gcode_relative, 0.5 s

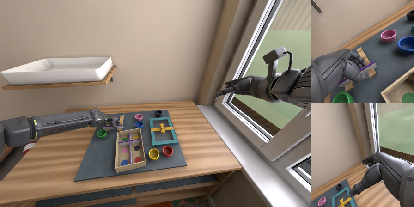R 427 -290 385, 64 49 -59, 61 -79 0, 81, tips 13 -10 103, 18 89 104, 3 90 105, -11 90 102, -24 88 86. L 631 173 43, -1 -23 -97, -100 1 0, 19, tips 13 -23 104, 20 -55 105, 5 -55 105, -8 -34 55, -18 -33 50. Base. Camera 140 -12 552, 81 -11 -58, -13 -99 0

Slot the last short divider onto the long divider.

T2 G91 G1 X0.1 Y0.8 Z0.2 A0.0 B0.0 C0.0 S5.2
T2 M100 (thumb) 0.1 -7.0 0.0
T2 M100 (index) 0.0 6.3 0.1
T2 M100 (middle) 0.0 8.2 0.1
